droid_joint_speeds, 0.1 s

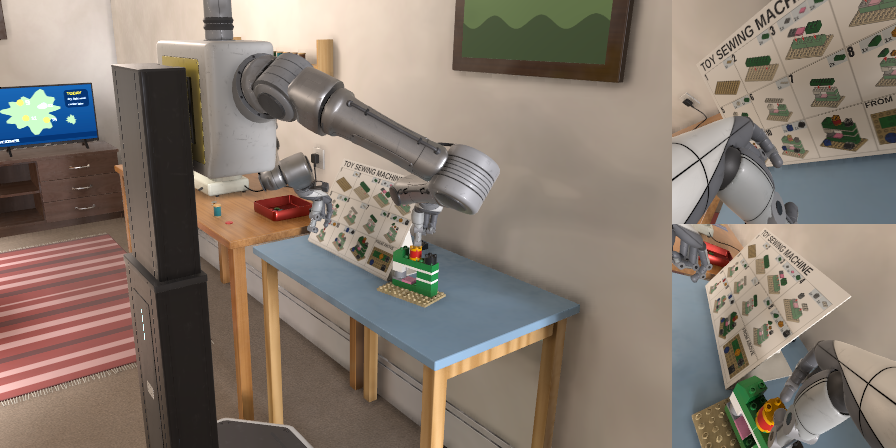R joints 38 60 -72 122 35 -41 40, 514 -156 140, -7 7 -99, 72 69 0, 2, tips 18 37 122, 19 64 123, 7 47 80, -11 43 71. L joints 51 44 -107 134 12 -105 142, 412 158 113, 0 0 -100, -87 -50 0, 29, tips 15 -19 122, 17 -81 123, 7 -47 80, -11 -44 71. Torso joints 817. Base. Camera -512 -1299 687, 53 79 -31, 83 -56 -1

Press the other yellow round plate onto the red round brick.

[-0.04, -0.04, -0.01, -0.06, -0.04, 0.03, -0.02, 1.00, 0.002, 0.012, 0.000, 0.002, -0.012, 0.000, 0.000, 0.000, 0.000, 0.000, 0.000, 0.000, 0.00, 0.00, 0.00, 0.00, 0.00, 0.00, 0.00, 0.73, 0.000, 0.000, 0.000, 0.000, 0.000, 0.000, 0.000, 0.000, 0.000, 0.000, 0.000, 0.000, 0.000, 0.000, 0.000, 0.00]
